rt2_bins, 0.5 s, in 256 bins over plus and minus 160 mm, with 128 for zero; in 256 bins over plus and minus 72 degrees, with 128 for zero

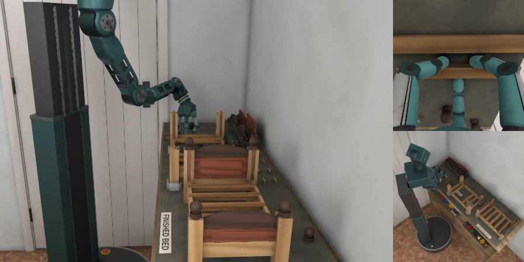R 287 404 31, 0 0 -100, -99 14 0, 40, tips 0 -27 153, 26 15 152, -24 14 153. Base. Camera 863 -1206 580, -30 91 -30, 95 32 2

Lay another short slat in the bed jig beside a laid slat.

0 128 128 126 128 128 128 202 128 129 127 124 125 128 128 128 127 128 128 128
